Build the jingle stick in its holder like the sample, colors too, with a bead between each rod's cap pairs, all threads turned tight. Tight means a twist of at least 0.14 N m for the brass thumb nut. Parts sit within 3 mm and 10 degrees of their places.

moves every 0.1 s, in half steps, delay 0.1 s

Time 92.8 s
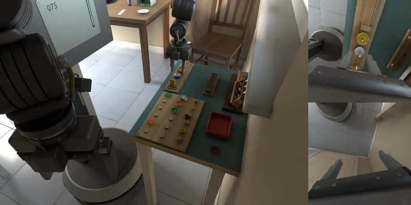C541 R461581298500600500600500497110e401499289 L524630459500600500591500458043e540535511

L513474455516450496500
L513488450522430496500e516462383
L516494445525422497500e510464372
L516498441526418501500e501472378
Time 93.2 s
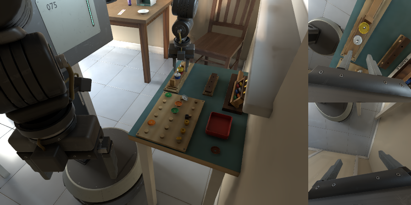C541 R461581298500600500600500497110e401499289 L527627449500599513600500497043e542528491

L517500436526416505500e495484384
L518504434524416508500e492502394
L519504431523418511500e492514411
L516508434522418513500
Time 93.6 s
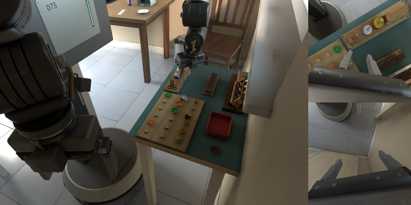C541 R461581298500600500600500497110e402499289 L530627436484595525586501551043e541527470

L515510439519418516500e491530435
L514510446516418520500e493534453
L512514453514422520500e496544467
L507526455508442516500e496548472
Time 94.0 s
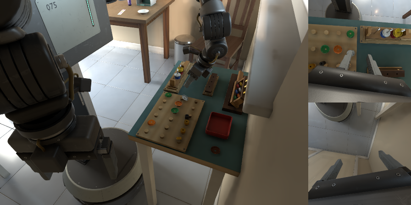C541 R461581298500600500600500497110e401499289 L532629425459589522547500588043e540534460

L501538457504466509500
L493542471
L489536489500496500500
L491522499
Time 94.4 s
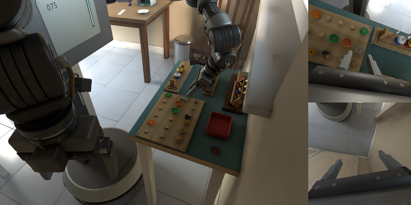C541 R461581297500600500600500497110e401499289 L531636419452586517533500594043e539542455

L499510503
hold
L500500500
hold
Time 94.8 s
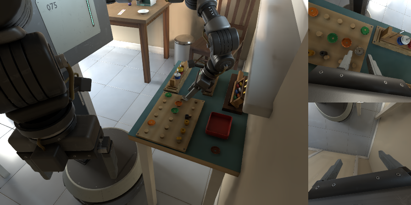C541 R461581298500600500600500497110e401499289 L531637420453587516533500594043e539543456

L504498499
L516496496
L517494494500504500500
L509494495500510500500
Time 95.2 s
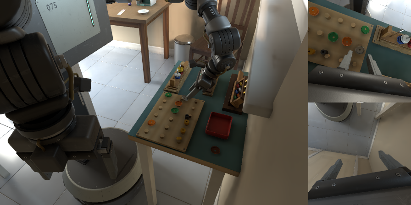C541 R461581298500600500600500497110e401499289 L533637419453587516534500594043e538543453

L495498498500512500500
L484504504
L483506506
hold
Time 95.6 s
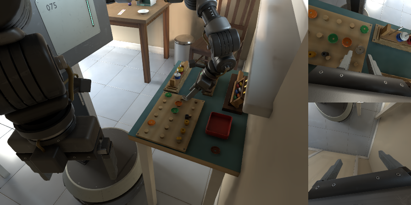C541 R461581297500600500600500497110e401499289 L532637419454587519539500592043e537542452

hold
L500502500
hold
hold
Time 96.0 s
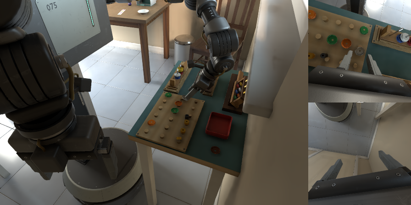C541 R461581298500600500600500497110e401499289 L531637419454587519538500592043e538543453

hold
L494506502
L491514504
L487522505
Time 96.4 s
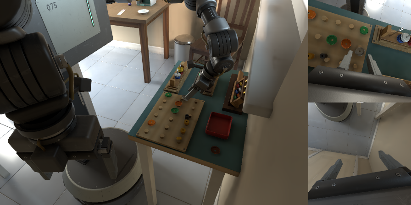C541 R461581298500600500600500497110e401499289 L530639420454587519539500592043e538544454

L488524507500498500500
L488524507
L489520506500498500500
L493512503
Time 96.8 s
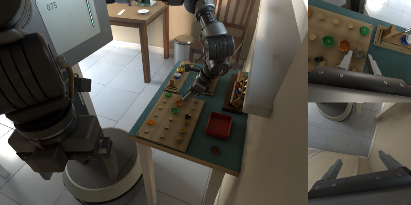C541 R461581298500600500600500497110e401499289 L528643421453586519538500593043e538546455

hold
hold
L500500500500500500460
L500500500500500500460
L500500500500500500460
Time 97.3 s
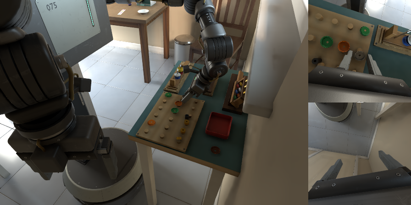C541 R461581298500600500600500497110e401499289 L527644421453587518537500593043e538548455

L500500500500500500465
hold
hold
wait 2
L500484500
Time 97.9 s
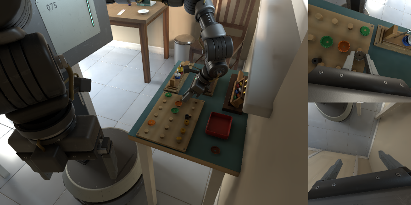C541 R461581298500600500600500497110e401499289 L528644421453587518537500593031e538548455

L501464502
L500436511
L496422523500502500500e510440537
L494432536498520494500
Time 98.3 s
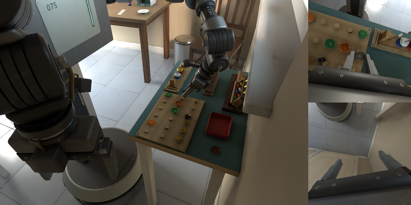C541 R461581298500600500600500497110e401499289 L527634422454587518538500593031e540540460

L494454547496542489500
L494472552489566483500
L494482553484580480500
L493486560480588480500e500448540
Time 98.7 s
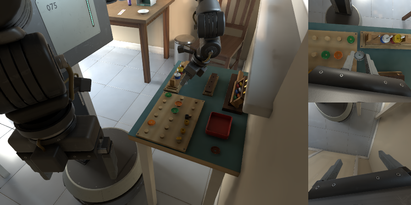C541 R461581297500600500600500497110e401499289 L526627432472592526569501572031e541530466

L493490567478588482500e501452555
L492492569476586488500e504462573
L491494574474586493500e503476593
L493496571473588497500e502486608
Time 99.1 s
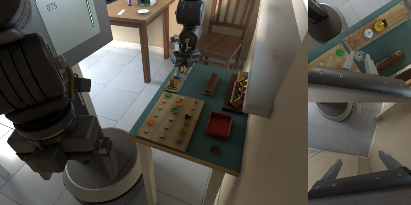C541 R461581298500600500600500497110e401499289 L525625445496598520598500521031e541522479

L492498565472586500500e498502625
L492502559474584504500e493530641
L494506552476576505500
L495514544484550504500
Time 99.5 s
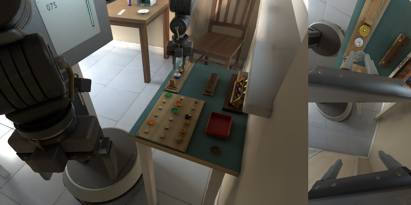C541 R461581298500600500600500497110e401499289 L524625455501600505596500472031e541523498

L496520534
L496518518
hold
hold
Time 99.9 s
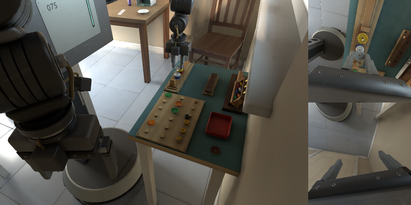C541 R461581298500600500600500497110e401499289 L523628461500600500590500457031e539529512

hold
hold
L501500502
L501502502
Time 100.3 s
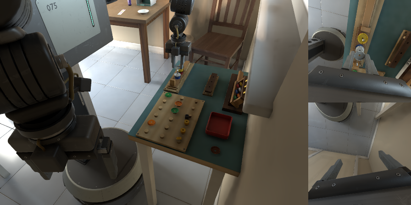C541 R461581298500600500600500497110e401499289 L523628461500600500591500458031e539529512

L501504502
L500508500
L500510500
L500512500
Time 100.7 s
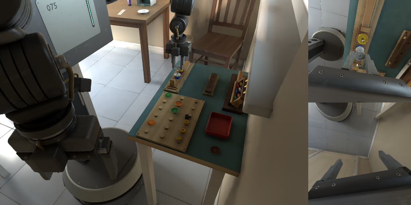C541 R461581298500600500600500497110e401499289 L523630461500600500591500458031e539530512

L500512500
L500512500
L500512500
L500510500
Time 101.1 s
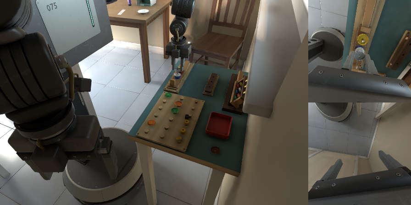C541 R461581298500600500600500497110e401499289 L523632461500600500591500458031e539532511

L500510500
L500500500
hold
hold
